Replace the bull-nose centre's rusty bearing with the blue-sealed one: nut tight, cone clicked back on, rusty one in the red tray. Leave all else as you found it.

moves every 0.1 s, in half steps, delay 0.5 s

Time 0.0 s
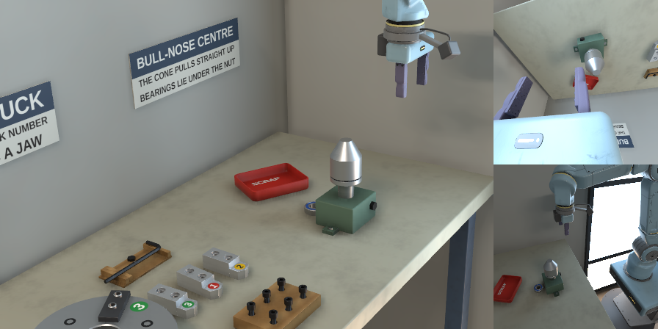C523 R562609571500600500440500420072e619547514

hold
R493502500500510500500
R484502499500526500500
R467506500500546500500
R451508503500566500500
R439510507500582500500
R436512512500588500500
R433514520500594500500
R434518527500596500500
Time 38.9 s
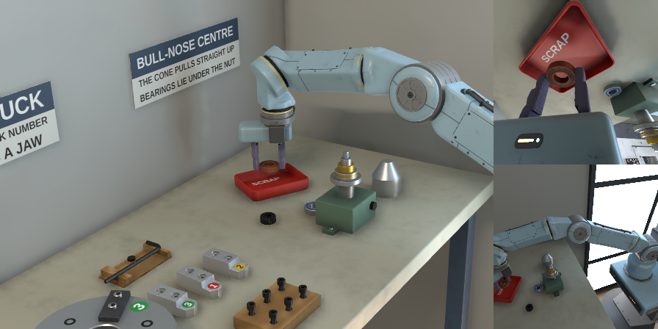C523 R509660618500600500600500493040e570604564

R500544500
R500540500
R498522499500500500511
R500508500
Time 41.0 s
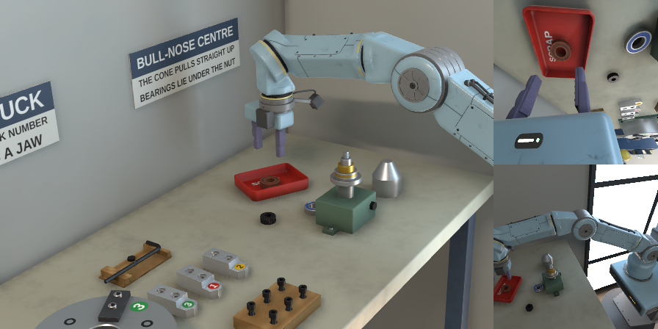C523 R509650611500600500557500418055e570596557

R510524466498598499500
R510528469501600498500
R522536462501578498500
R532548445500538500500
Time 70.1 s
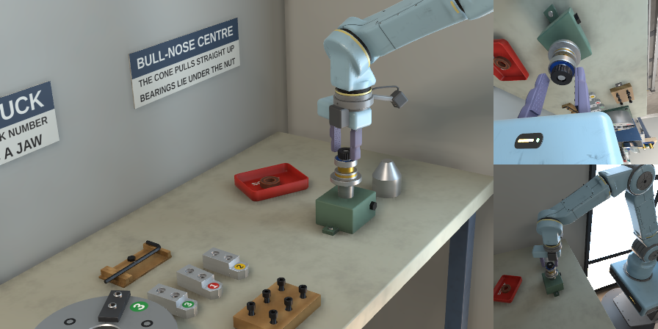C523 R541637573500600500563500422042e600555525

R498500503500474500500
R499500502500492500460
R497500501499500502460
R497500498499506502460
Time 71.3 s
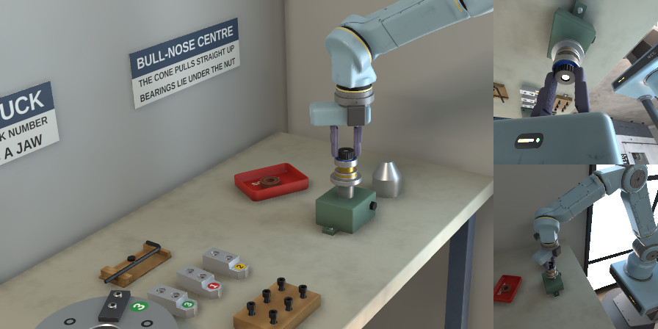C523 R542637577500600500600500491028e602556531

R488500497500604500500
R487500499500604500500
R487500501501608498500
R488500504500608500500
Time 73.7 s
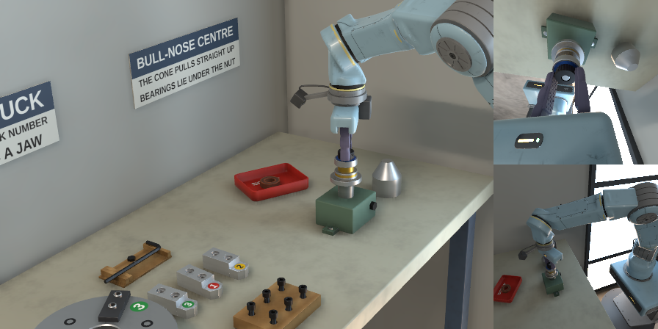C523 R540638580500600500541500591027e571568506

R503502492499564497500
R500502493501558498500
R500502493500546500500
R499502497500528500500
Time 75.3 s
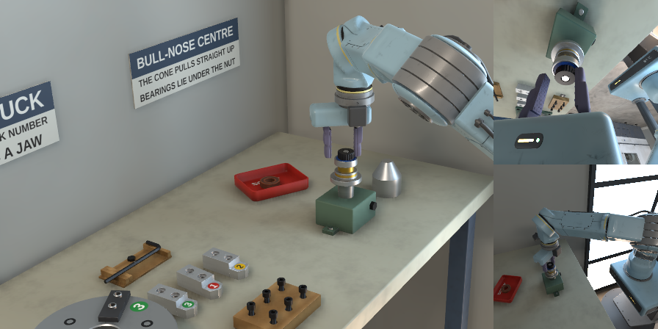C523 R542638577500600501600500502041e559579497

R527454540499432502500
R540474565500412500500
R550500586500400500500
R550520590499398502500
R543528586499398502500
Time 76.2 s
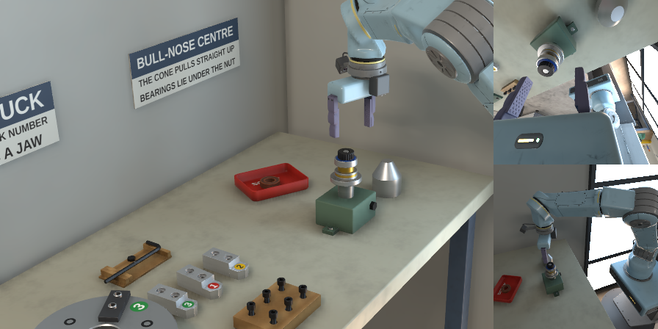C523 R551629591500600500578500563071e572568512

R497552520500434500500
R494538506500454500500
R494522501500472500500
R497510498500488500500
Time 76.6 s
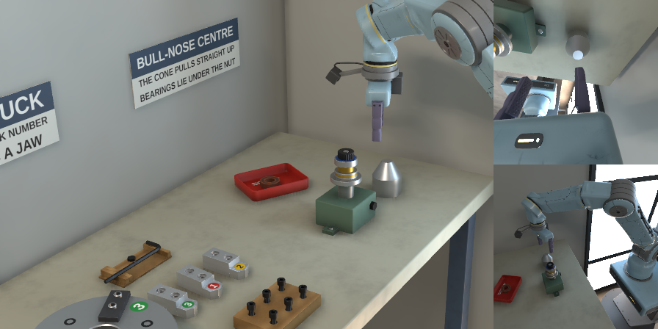C523 R559637608500600500512500599071e579568531

R500502500
hold
hold
R501520498
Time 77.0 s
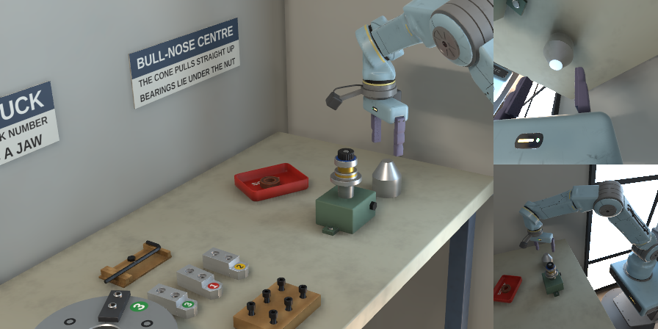C523 R559647614500600500462500592071e580571539

R503542499
R501560498
R502566497
R502560497
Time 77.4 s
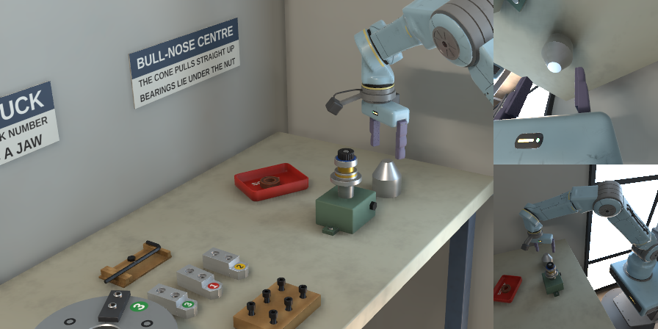C523 R559649614500600500457500590071e580571539

R503550499
R502536497
R501524494
R500510496
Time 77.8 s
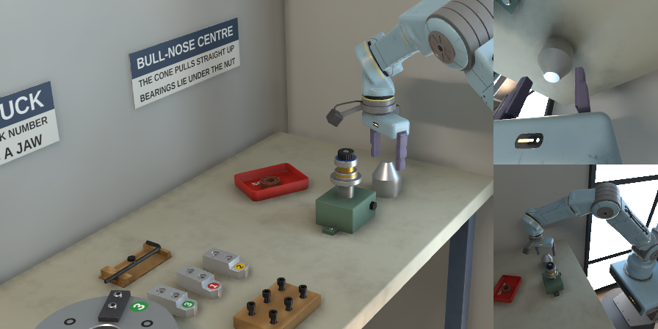C523 R559658613500600500457500590071e578575541

hold
R500500500
R500500500500500500460
R500500500500500500460
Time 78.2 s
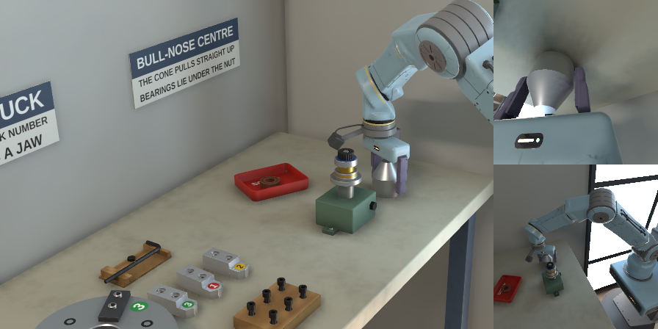C523 R559668613500600500457500590071e576577543

R500500500500500500460
R500500500500500500460
R500498500500500500490
R500498500500500500490
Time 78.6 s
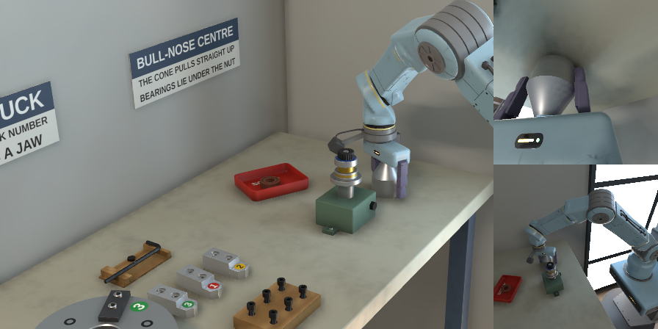C523 R559669612500600500457500590071e575577543

R500498500500500500490
hold
hold
hold
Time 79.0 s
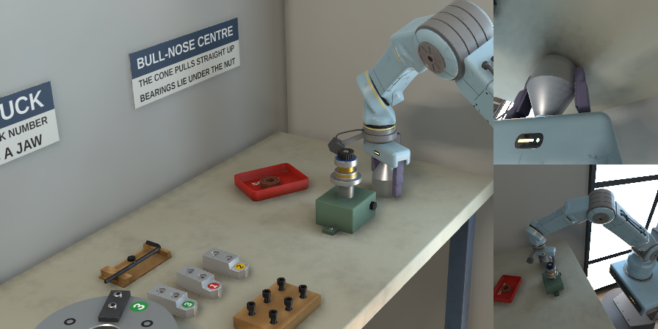C523 R559669612500600500457500590057e576577543

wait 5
R500476500
R498450499
R495418492
R488398485
R476386471
R465392457
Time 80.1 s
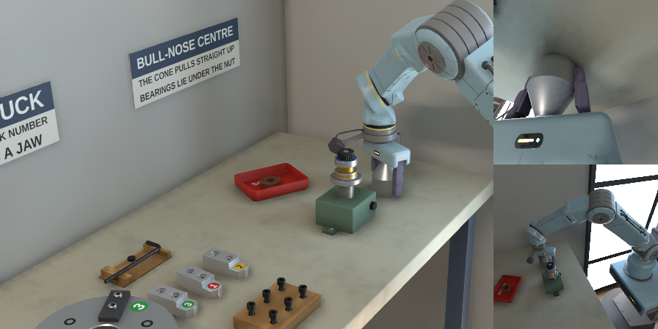C523 R559669612500600500457500590057e576577543

R452402444
R446412436
R440420430
R441428428
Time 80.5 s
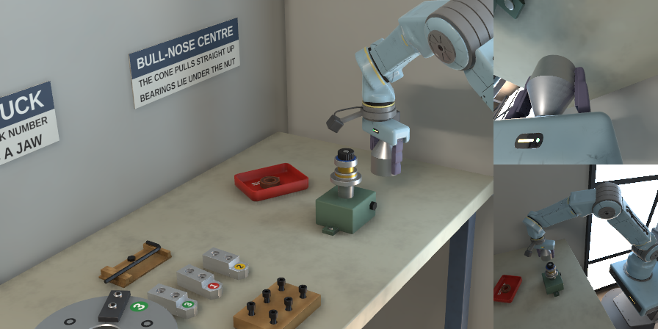C523 R557651610500600500457499590057e580569535

R445450433
R454480445
R470510465
R487524483
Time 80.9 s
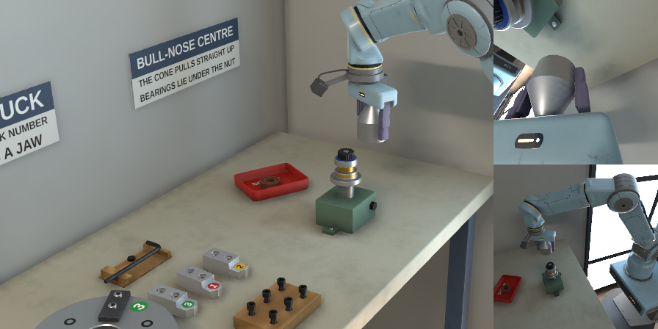C523 R547631598500600500457499590057e583563524

R496518495
hold
R501498498
hold
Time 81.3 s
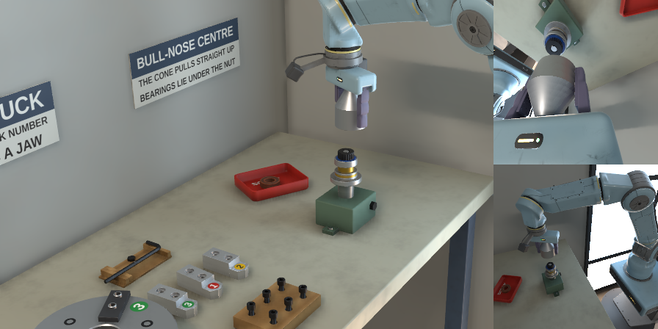C523 R537622586500600501457499590057e583562518

R500500500
R502516501498500499500
R503534502
R502544501
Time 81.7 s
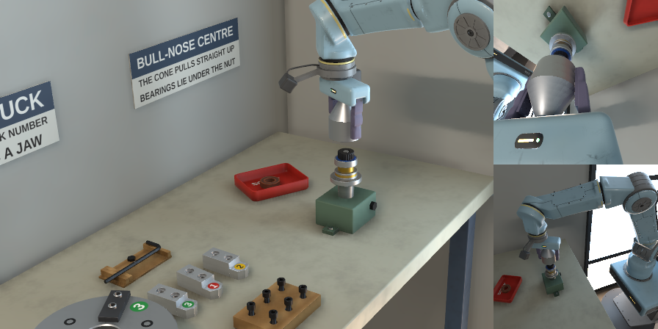C523 R535626583500600500457500590057e581562517

R502544501
R500542500
R500538500
R500534500
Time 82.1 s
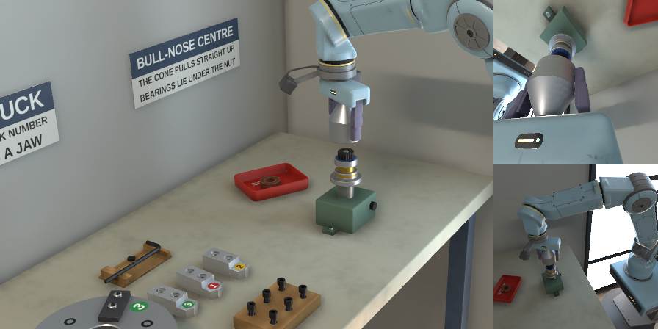C523 R535629584500600500457500590057e580563517

R500528500
R500524500
R500524500
R500522500e487510499
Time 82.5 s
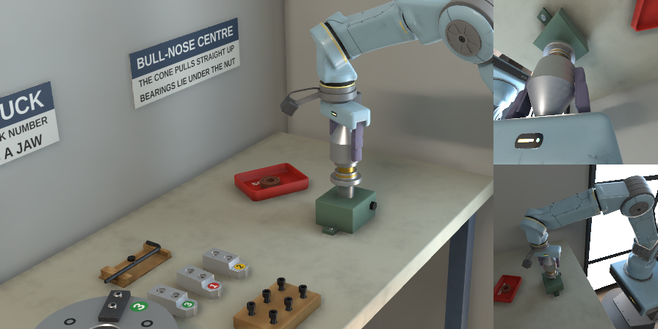C523 R535638584500600500457500590057e578564518

R499530502
R499538502
R499544502
hold
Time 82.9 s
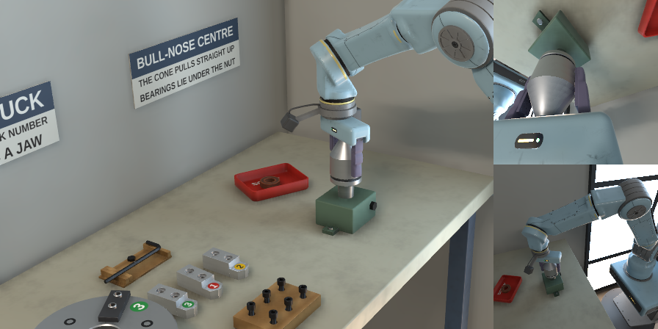C523 R535645584500600500457500590057e576566519

hold
R500530500
R500516500
R500506500
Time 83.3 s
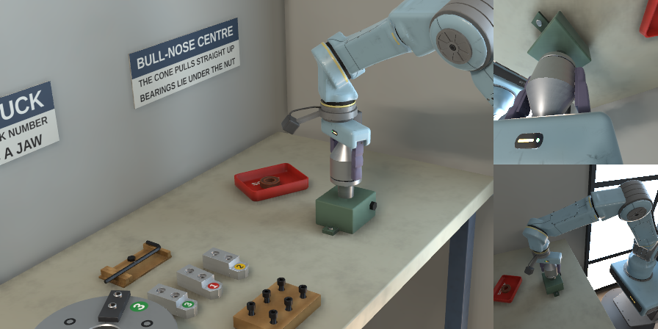C523 R535646584499600500458500591057e575567519

R500496500
R500490500
R500486500
hold
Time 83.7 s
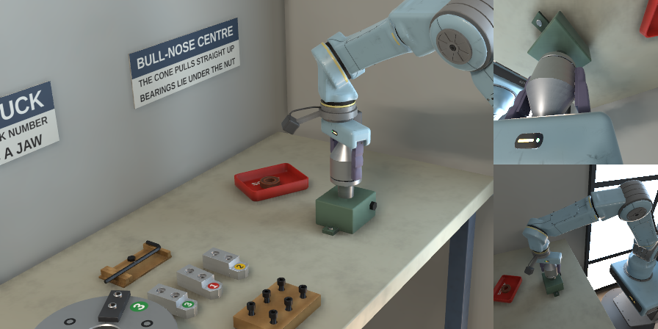C523 R535646584499600500458500591057e575567518

hold
R500490500498498499515
hold
hold
hold
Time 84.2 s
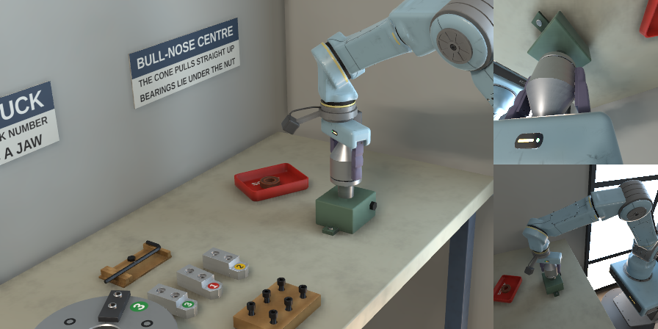C523 R535646584499600500458500591057e576567518

R499492502
R497476508
R497450508
R498418503
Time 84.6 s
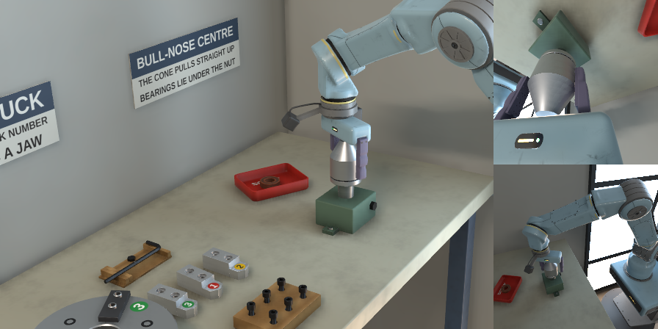C523 R535645584500600500457500590072e576566518

R503398499
R508398495
R527414479
R555432454
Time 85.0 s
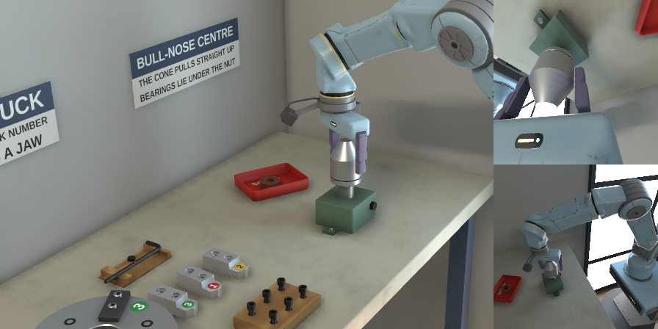C523 R535641585500600499457501590072e576566519

R573452440
R575468441
R565478449
R546486460
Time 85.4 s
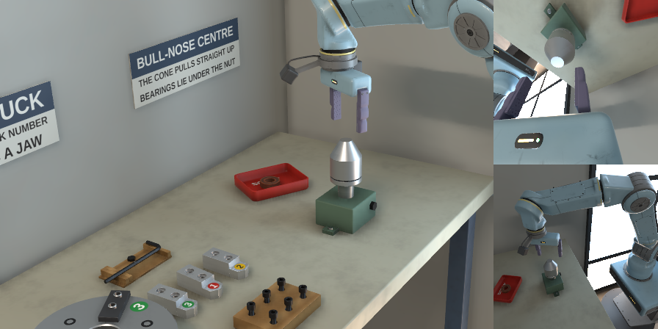C523 R537618583500600499457501590072e584560516

R526492476
R511498490
hold
hold
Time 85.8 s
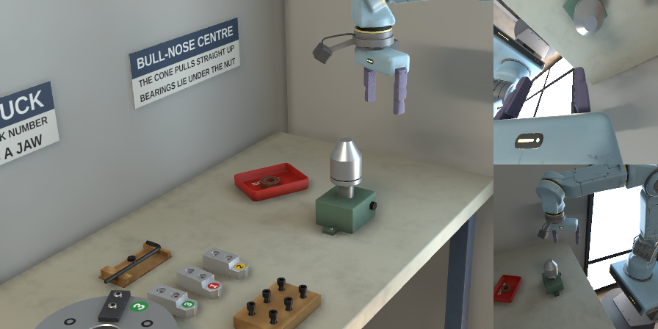C523 R552610571499600500457500590072e603550507

R499500502
hold
hold
hold
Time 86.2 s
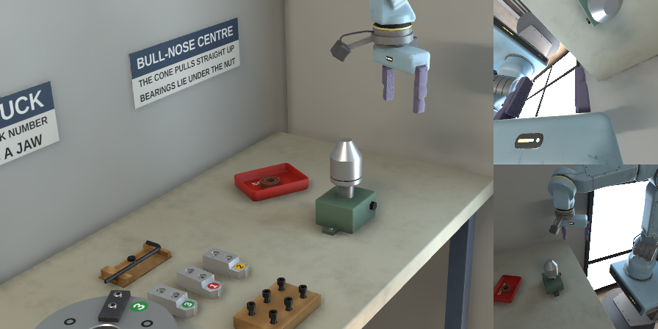C523 R556609567500600499457501590072e609549506

hold
hold
hold
hold
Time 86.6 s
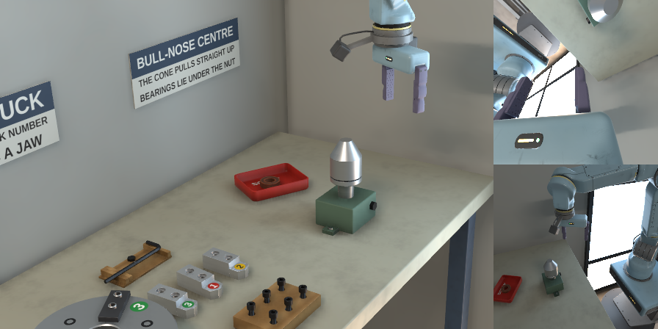C523 R556609568500600499457501590072e608549506

hold
hold
hold
hold
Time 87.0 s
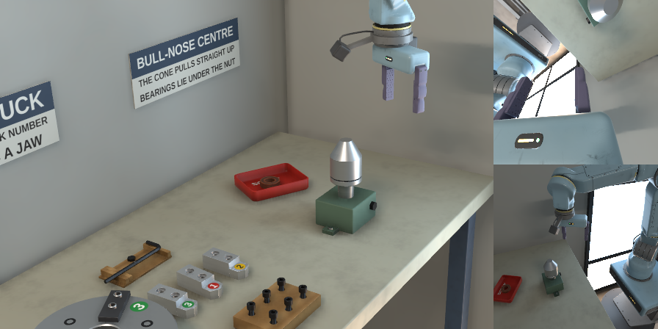C523 R556609568500600499457501590072e608549506

done
